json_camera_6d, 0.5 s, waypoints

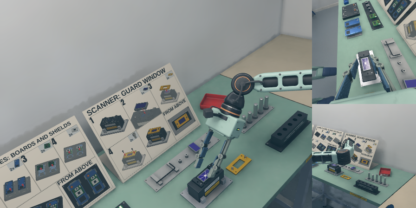R 158 198 868, -36 92 16, -64 -37 68, 44. Camera 793, -16 -80 -57
{"arm": {"position": [0.158, 0.198, 0.868], "rotation": [-0.681, -0.144, -0.718, -0.636, -0.370, 0.677], "gripper": 0.044}}

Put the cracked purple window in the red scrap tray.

{"arm": {"position": [0.160, 0.214, 0.880], "rotation": [-0.681, -0.144, -0.718, -0.637, -0.368, 0.677], "gripper": 0.044}}
